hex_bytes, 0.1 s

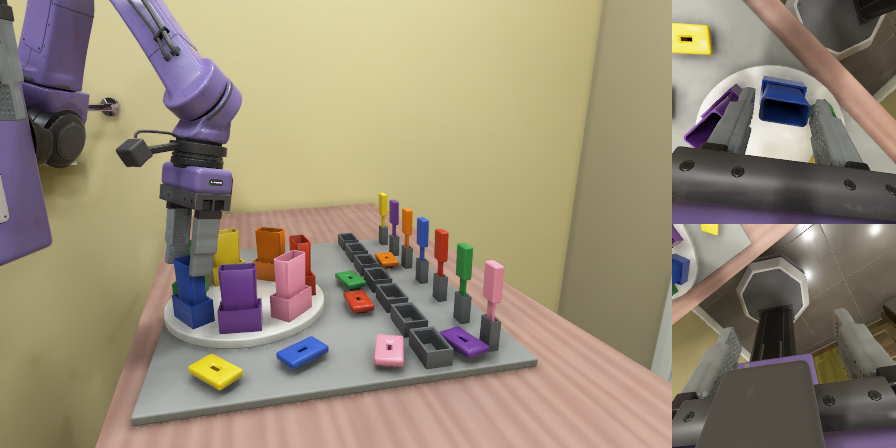R -271 -2 297, 0 100 0, -14 0 -99, 94. L -195 194 522, -14 98 -14, -72 0 69, 55. Base. Camera 1174, 0 27 96, 100 1 0

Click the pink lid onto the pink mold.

8008008008008008000008147C47348037E783F6B1800800800
